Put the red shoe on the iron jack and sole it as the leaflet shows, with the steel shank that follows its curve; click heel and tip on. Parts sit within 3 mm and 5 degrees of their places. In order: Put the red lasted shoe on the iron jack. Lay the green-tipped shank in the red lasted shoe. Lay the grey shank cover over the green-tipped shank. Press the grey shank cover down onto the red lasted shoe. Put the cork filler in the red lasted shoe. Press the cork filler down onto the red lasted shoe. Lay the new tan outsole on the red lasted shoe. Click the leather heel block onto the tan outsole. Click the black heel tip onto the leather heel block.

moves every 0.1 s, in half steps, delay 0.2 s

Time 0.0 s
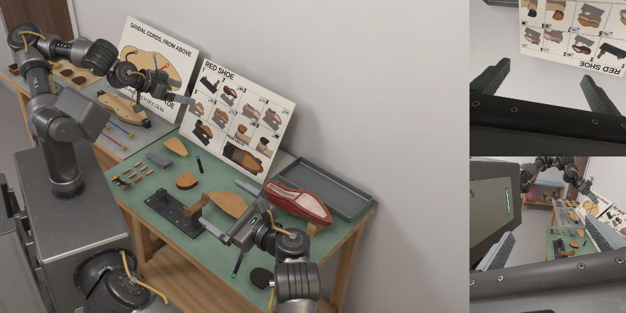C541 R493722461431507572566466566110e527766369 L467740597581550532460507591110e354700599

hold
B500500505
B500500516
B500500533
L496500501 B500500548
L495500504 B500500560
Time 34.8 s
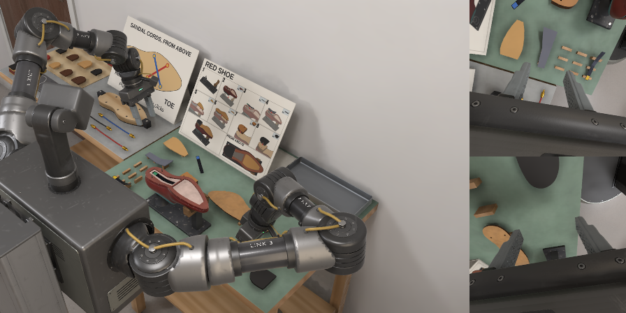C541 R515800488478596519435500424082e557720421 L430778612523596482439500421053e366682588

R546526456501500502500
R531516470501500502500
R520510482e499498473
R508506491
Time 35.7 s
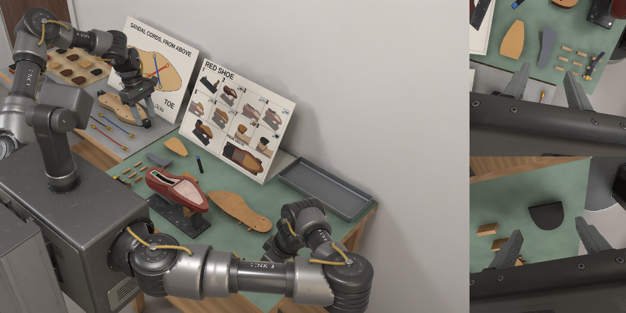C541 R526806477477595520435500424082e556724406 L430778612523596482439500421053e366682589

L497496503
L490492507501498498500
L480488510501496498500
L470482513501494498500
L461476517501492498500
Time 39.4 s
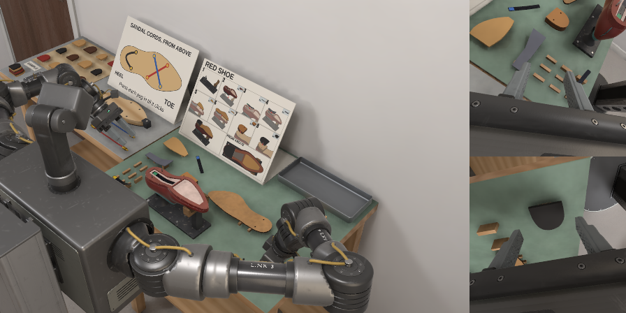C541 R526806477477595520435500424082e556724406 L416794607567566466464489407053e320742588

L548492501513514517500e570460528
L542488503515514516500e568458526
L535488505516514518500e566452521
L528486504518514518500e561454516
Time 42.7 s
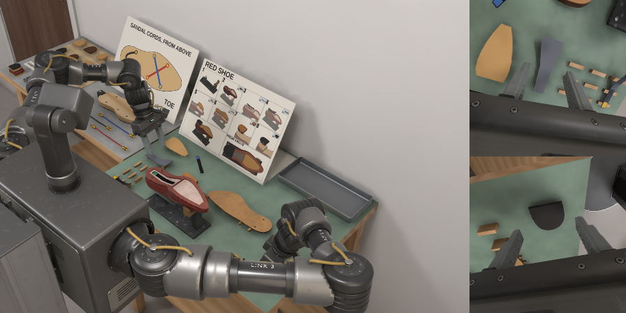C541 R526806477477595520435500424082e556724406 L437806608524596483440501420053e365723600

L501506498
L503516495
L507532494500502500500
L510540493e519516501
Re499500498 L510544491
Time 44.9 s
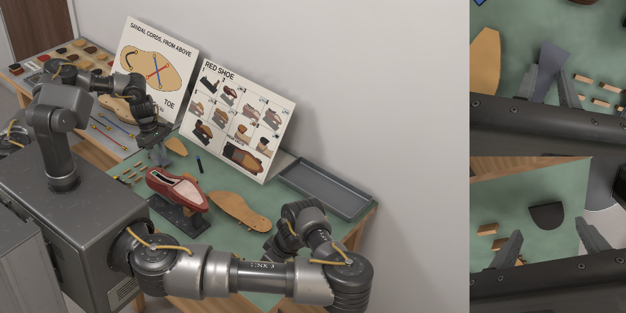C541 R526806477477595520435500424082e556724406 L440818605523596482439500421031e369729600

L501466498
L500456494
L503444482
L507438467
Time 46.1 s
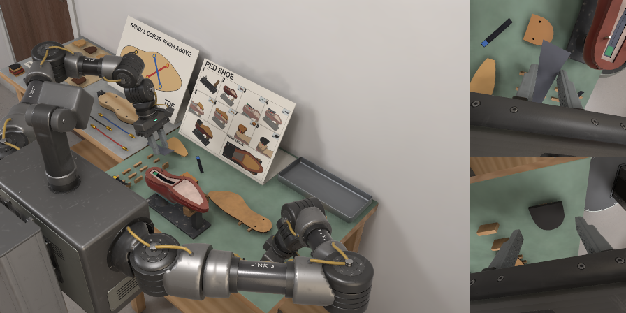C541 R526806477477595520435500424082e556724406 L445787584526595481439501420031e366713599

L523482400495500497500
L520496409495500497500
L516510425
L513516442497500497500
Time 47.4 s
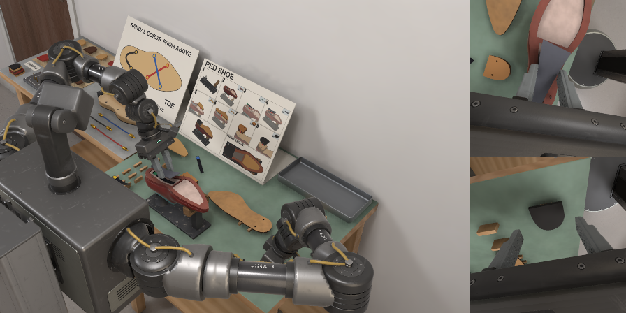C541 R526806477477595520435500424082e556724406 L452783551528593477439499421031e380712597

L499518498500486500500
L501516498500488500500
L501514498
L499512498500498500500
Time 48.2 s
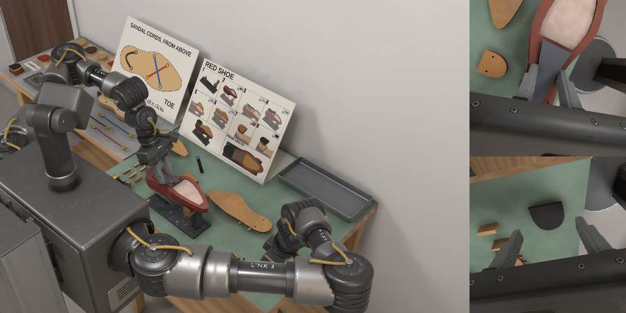C541 R526806477477595520435500424082e556724406 L452788550530593480448499415031e381715598

hold
hold
L500500500498500501515
L500500500498500501509
hold
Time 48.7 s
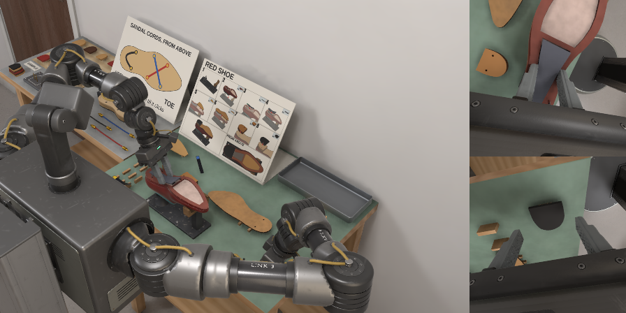C541 R526806477477595520435500424082e556724406 L451789551530593480447499415031e380715598

hold
hold
hold
hold
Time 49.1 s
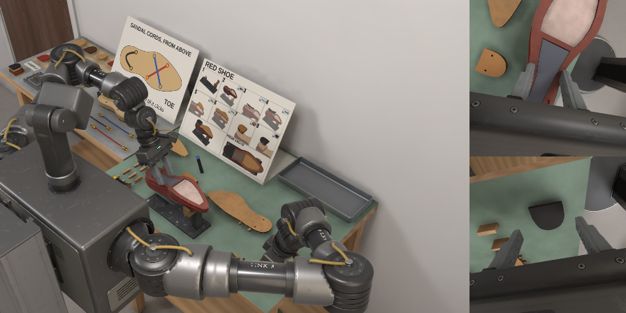C541 R526806477477595520435500424082e556724406 L451789551530593480447498415040e380715598

hold
L497488505502500499537
L493476510
L489458526
L486450546501504502500
L489460578502508501500
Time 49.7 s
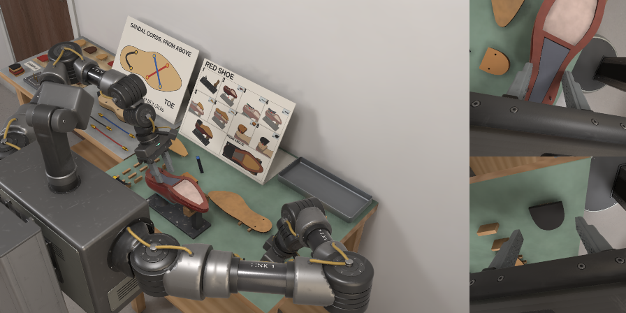C541 R526806477477595520435500424082e556724406 L450784553530593480447499415061e377713598

L492480604503512503500
L496500618504514505500
L497512620505514505500e492498500
L497526615505512505500e502498499
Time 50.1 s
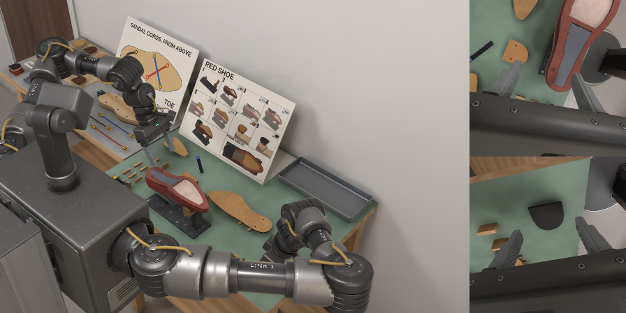C541 R526806477477595520435500424082e556724406 L449779571527594480441499419077e370710598

L497536613505512503500
L497546613505512503500
L496552611505512503500
L496554609505512505500
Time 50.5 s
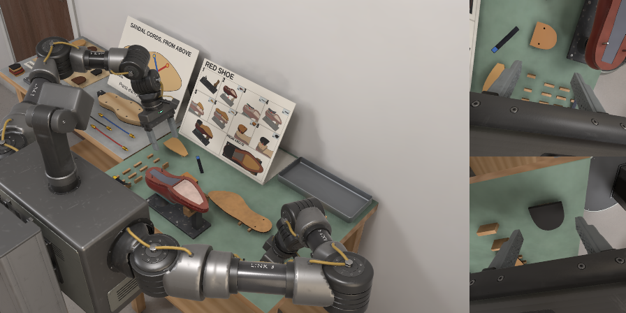C541 R526806477477595520435500424082e556724406 L448785594523595480434500425077e372711598

L497554607505512505500
L498552602505512505500
L499550598505512503500
L499542584505510503500
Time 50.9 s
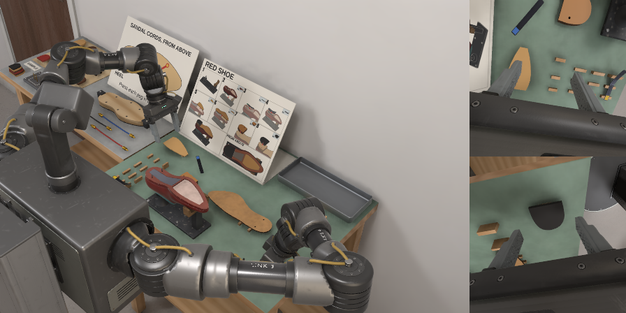C541 R526806477477595520435500424082e556724406 L447796615519596480428499430077e383715597

L499534569505506503500
L501524546504504501500
L502514529
L499508513502502501500
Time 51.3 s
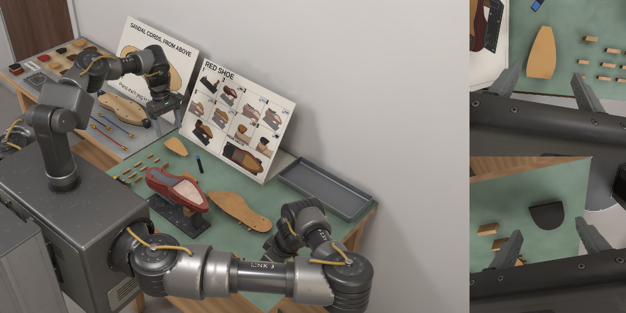C541 R526806477477595520435500424082e556724406 L447802629517597481425500434077e397720593

L500504506
hold
hold
hold
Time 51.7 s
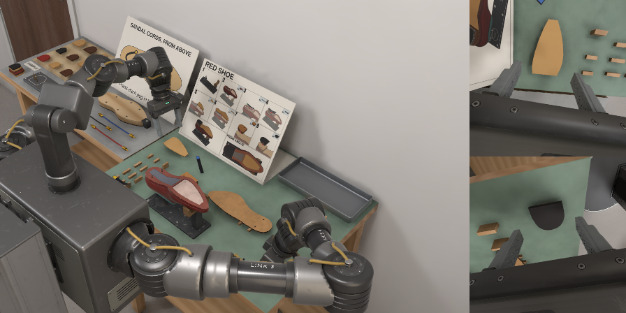C541 R526806477477595520435500424082e556724406 L447804631516597481424500435077e400722592

L501506498
L503516495
L504532493
L506544492
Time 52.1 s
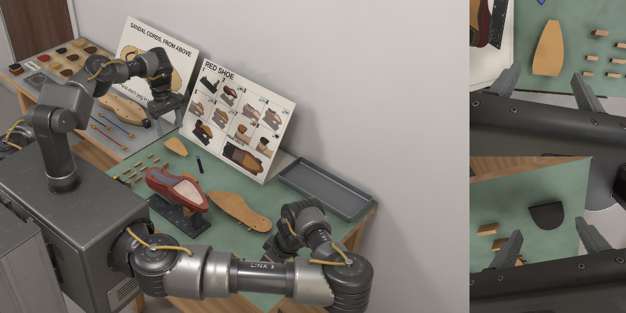C541 R526806477477595520435500424082e556724406 L448805631516597482424500435077e400722592

L508548491
L508542491
L504530493
L503518497
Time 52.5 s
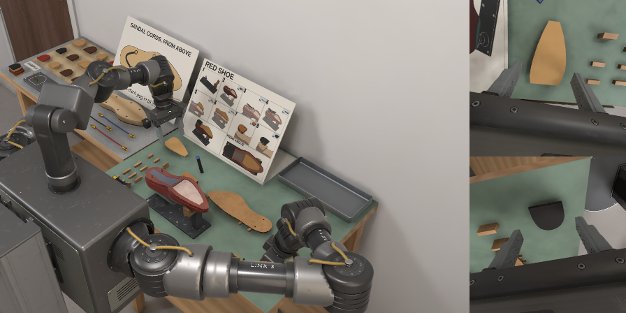C541 R526806477477595520435500424082e556724406 L449814629516597481424500435077e401728592

L501510498
hold
L500500500
hold
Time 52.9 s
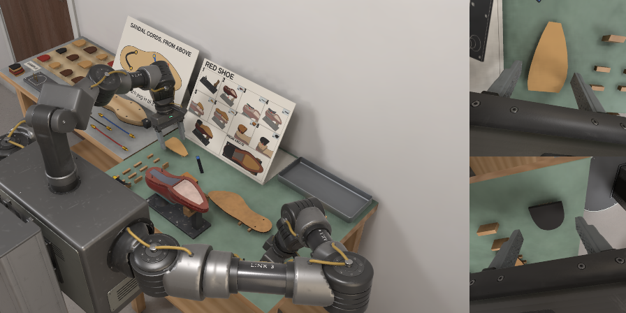C541 R526806477477595520435500424082e556724406 L449816628516597482424500435077e401730592

hold
L500498500500500500460
L500500500500500500460
L500500500500500500460
L500500500500500500460
L500500500500500500490
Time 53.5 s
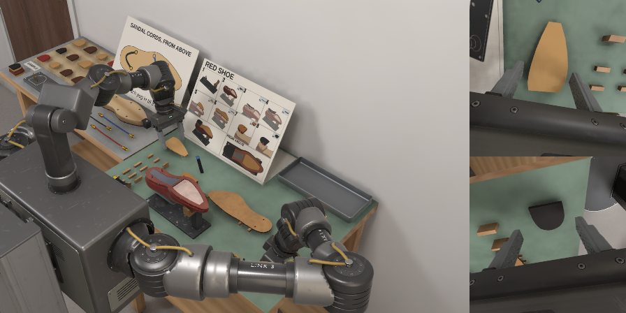C541 R526806477477595520435500424082e556724406 L449816628516597482424500435058e402730592

L500500500500500500490
L500494500500500500490
L500482500
L500470500
L499462498
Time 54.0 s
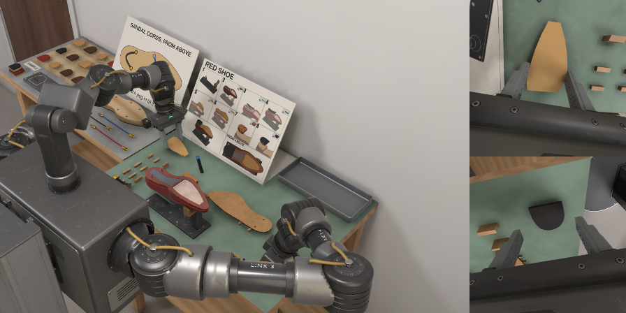C541 R526806477477595520435500424082e556724406 L449816628516597482424500435056e402730592

L501456487
L505450474
L509450450e454452513
L512446426501500502500
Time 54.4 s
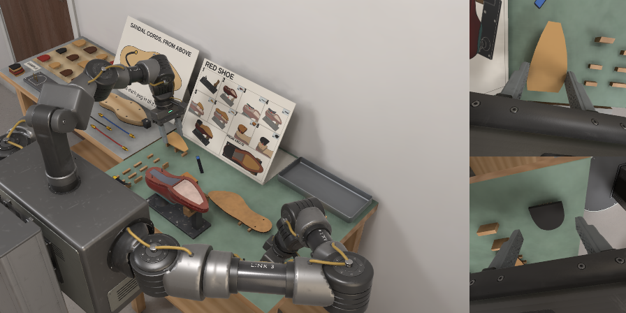C541 R526806477477595520435500424082e556724406 L450808627516597482424500435056e398723593

L515444408
L520442403501500502500
L522444400501500502500e481460499
L522446400501500502500e492454494
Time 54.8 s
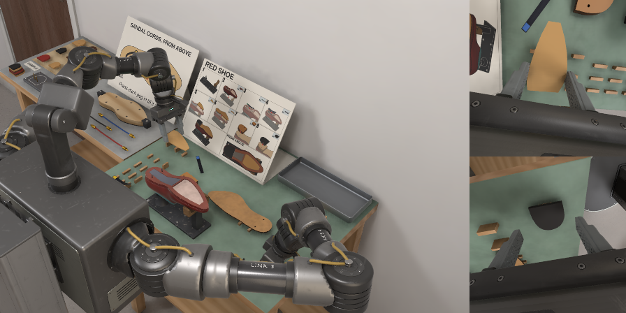C541 R526806477477595520435500424082e556724406 L452797612515597483424500435056e388714596

L519448399501500502500e502456491
L518446397501500502500e507462490
L519446399501502502500e516454483
L519446399501502504500e523444477
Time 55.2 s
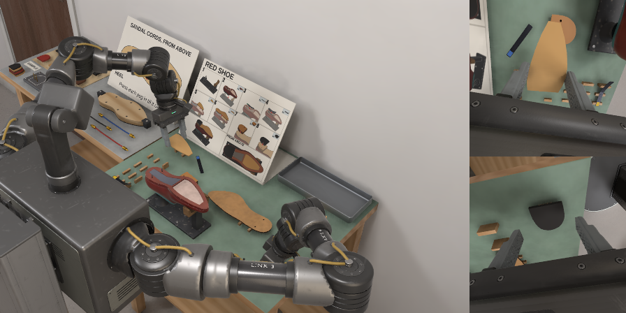C541 R526806477477595520435500424082e556724406 L456787593514598485424500435056e387706594

L520452396e529454477
L522458394e535466478
L521470392499500502500e543476475
L521480390501500504500
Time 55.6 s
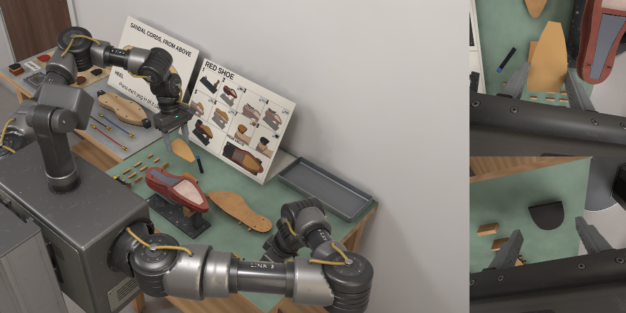C541 R526806477477595520435500424082e556724406 L460776573512598486424500435056e392697590

L521494390
L520502396501500502500
L518512412
L514522432501500502500
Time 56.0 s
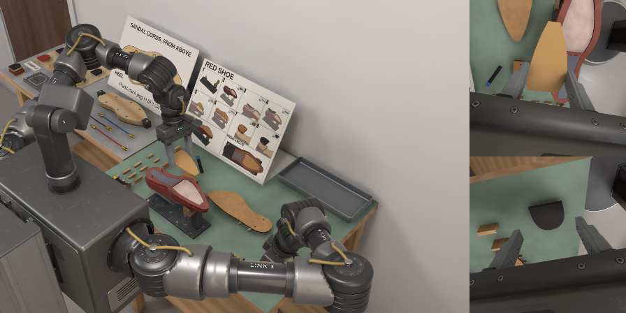C541 R526806477477595520435500424082e556724406 L464773551510599487424499435056e403694585

L509526452
L506520471
L502512485
hold
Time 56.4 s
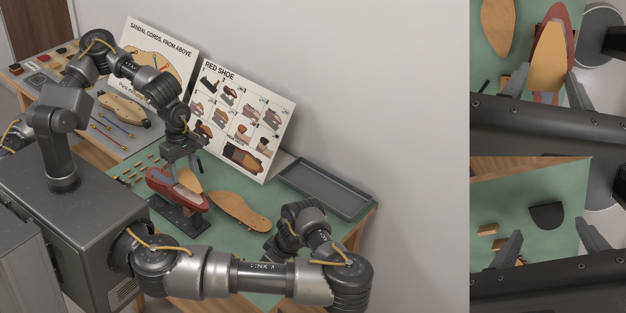C541 R526806477477595520435500424082e556724406 L467777539509599487424499435056e411696581

hold
hold
L500500500
hold
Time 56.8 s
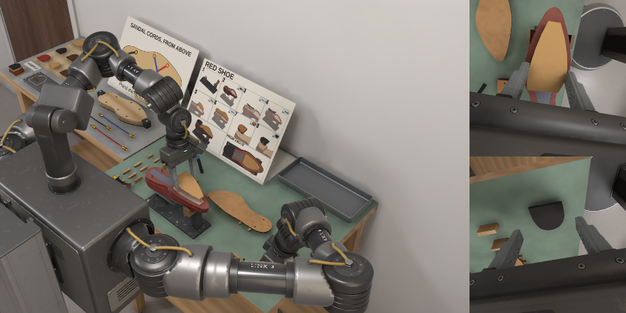C541 R526806477477595520435500424082e556724406 L467778537509599487424499435056e411697581

hold
L498510501
L496518501499500502500
L494522502
L497520503499498502500
L498516501
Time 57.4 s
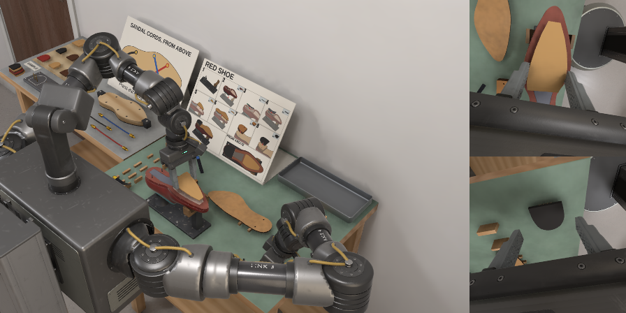C541 R526806477477595520435500424082e556724406 L467781538509599487424498435056e412699581

L501512498
L503506497
L503504497
hold
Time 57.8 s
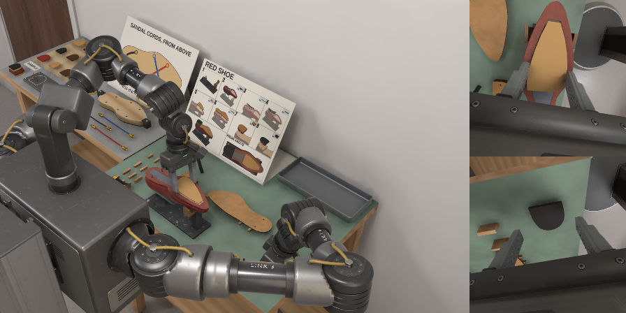C541 R526806477477595520435500424082e556724406 L466784538508599486425497434056e413701582

hold
hold
L500500500500500500514
L500500500500500500509
hold
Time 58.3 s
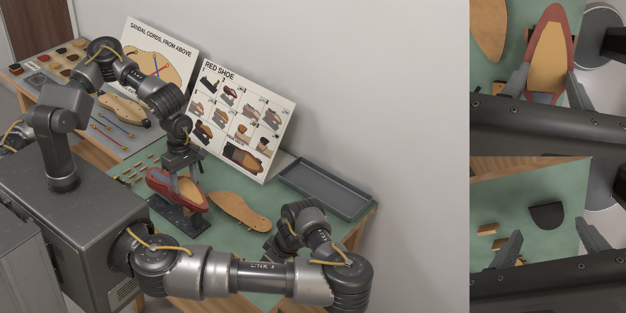C541 R526806477477595520435500424082e556724406 L467784537508599487425497434056e413701581

hold
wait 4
L501490502500500500515
L505478503
L520466505499498496500e498474492
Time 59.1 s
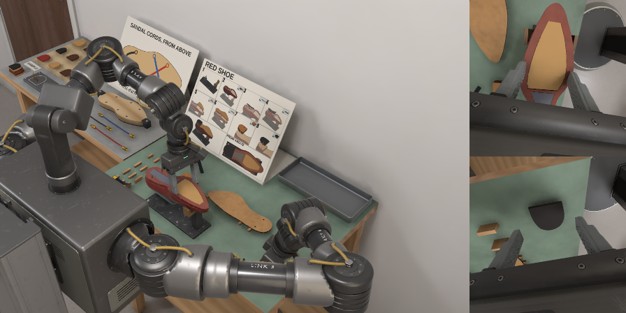C541 R526806477477595520435500424082e556724406 L467784537508599487425497434065e413701581

L537464506496494495500
L566474506496490493500
L593488505493488491500
L609500502493486490500
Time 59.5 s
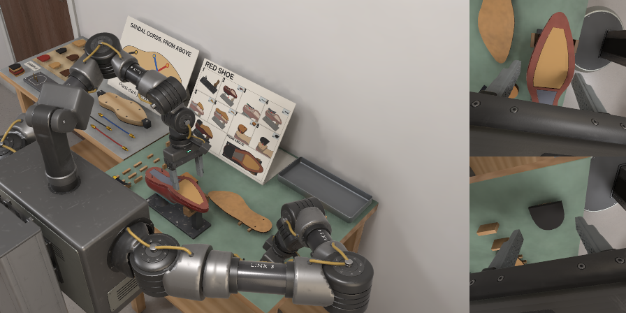C541 R526806477477595520435500424082e556724406 L472778538511598485426498432080e414697579

L611508504492484488500
L605526503492486488500
L592546503493488490500
L573572502495490491500
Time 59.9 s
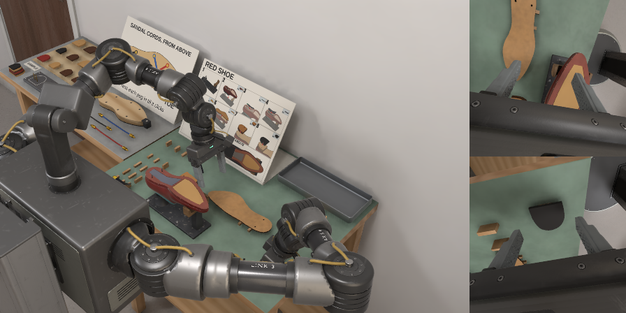C541 R526806477477595520435500424082e556724406 L493778539519597482433499426080e424702573

L559588502496492493500e535564484
L546594501496492495500
L540586501498494494500
L531572499498496494500
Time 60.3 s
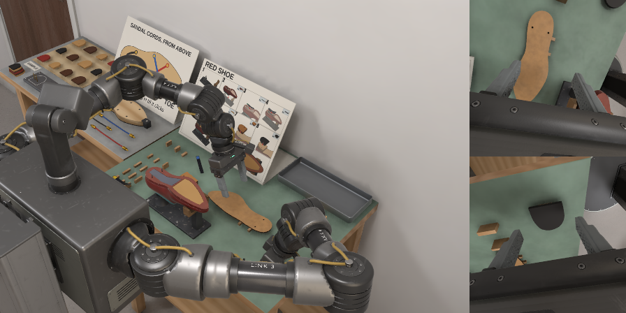C541 R526806477477595520435500424082e556724406 L507792539524595479438499422080e432714569

L523558502499496496500
L516540499
L511524501499498498500
L504512501
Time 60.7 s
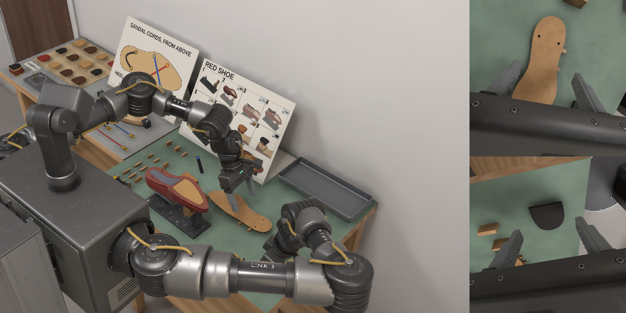C541 R526806477477595520435500424082e556724406 L513805539527594479440499420080e436723566

hold
hold
hold
hold
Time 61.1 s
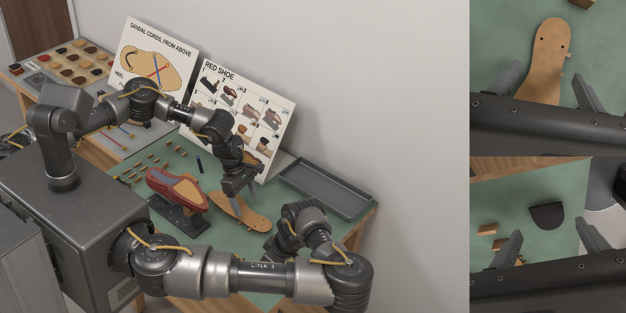C541 R526806477477595520435500424082e556724406 L514807540528594479441499420080e436725566

L501508498
L505516495
L510530491
L514540490
L513546488
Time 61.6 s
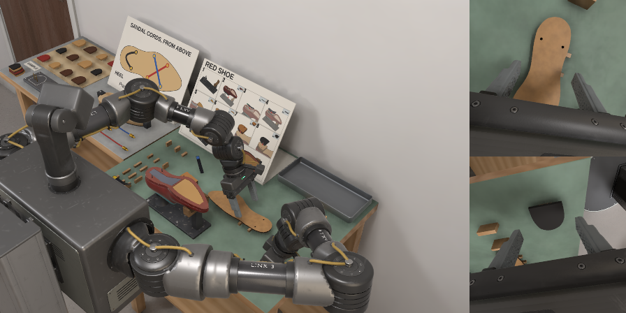C541 R526806477477595520435500424082e556724406 L514809539528594479441499420080e437727565

L512542490
L509532493
L505518496
L501508498
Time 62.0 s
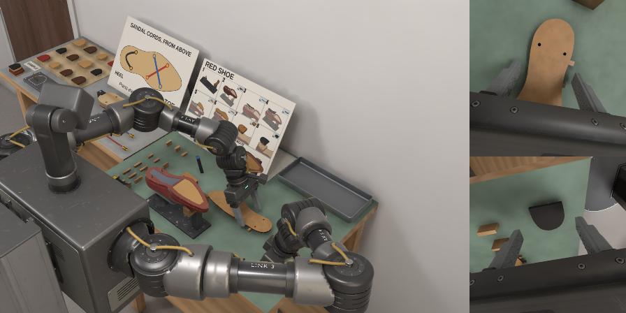C541 R526806477477595520435500424082e556724406 L517818537528594479441499420080e440733561

hold
hold
hold
L500498500500500500460
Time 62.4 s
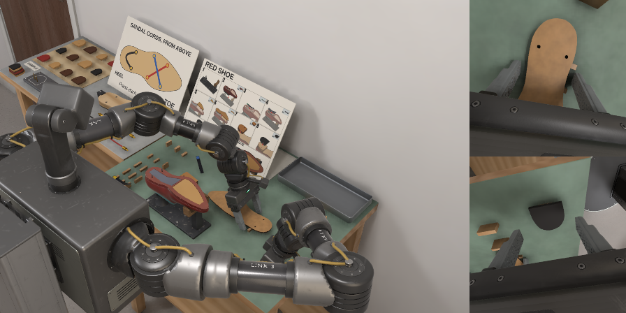C541 R526806477477595520435500424082e556724406 L517820537528594479441499420080e440734561

L500498500500500500460
L500500500500500500460
L500500500
L500500500500500500460
L500500500500500500490
L500494500500500500490
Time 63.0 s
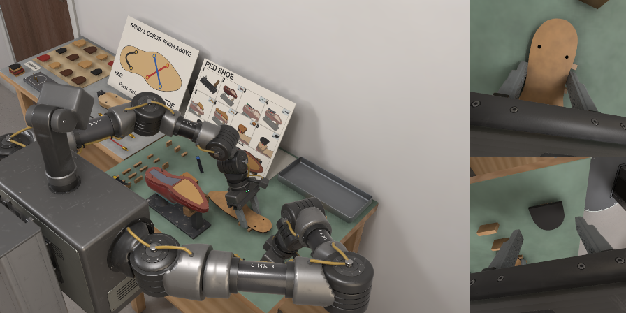C541 R526806477477595520435500424082e556724406 L517820537528594479441499420060e440734561

L500482500500500500490
L500464500
L498450501500502500500e495460505
L490438501500512500500e493446512
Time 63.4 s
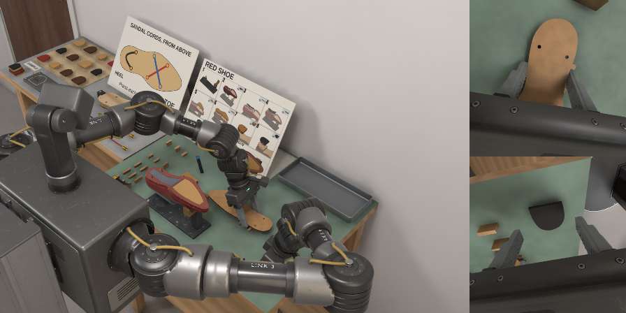C541 R526806477477595520435500424082e556724406 L518816537528594479441499419060e440732561

L481430505500530500500
L469428509500546500500
L462428513500558500500
L458430514501566502500
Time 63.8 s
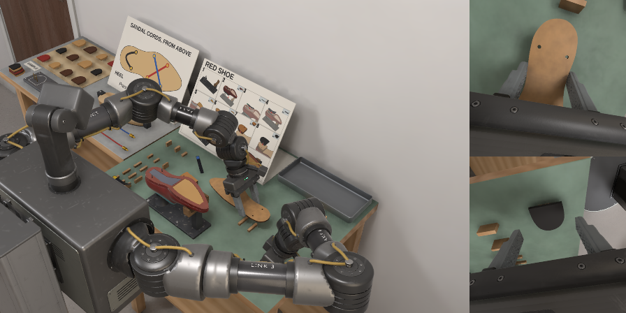C541 R526806477477595520435500424082e556724406 L514803537524594474427500431060e438720564

L456430515501570502500
L458432512501570502500
L456434515502568499500
L454440515502568499500
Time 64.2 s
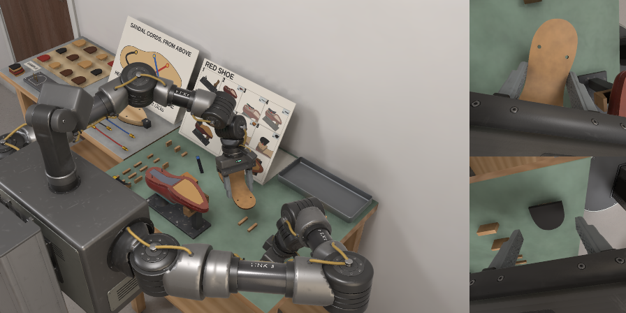C541 R526806477477595520435500424082e556724406 L506790540510594467404500471060e436708563

L455450517501568502500
L455464517501568502500
L457478518502568501500
L457488518502568499500
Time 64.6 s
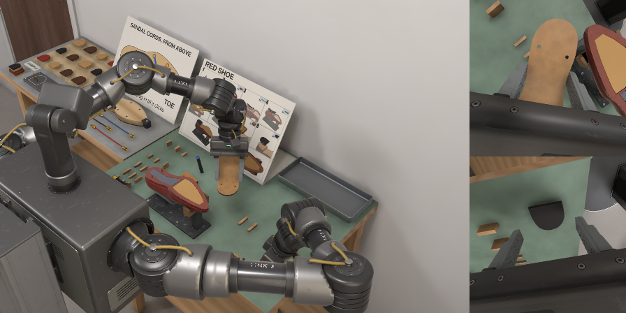C541 R526806477477595520435500424082e556724406 L497780543494594466401500517060e436696557

L455494519502570499500
L455496519500570500500
L456496521500568500500
L458496520502568499500e504482476
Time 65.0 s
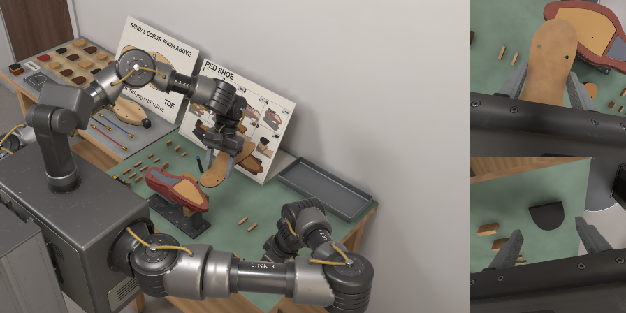C541 R526806477477595520435500424082e556724406 L489778547480594473420500560060e438690551

L458496522502568499500e501488483
L460496520500568500500e501490487
L458496522500568500500e496484493
L460496522502568499500e490484501
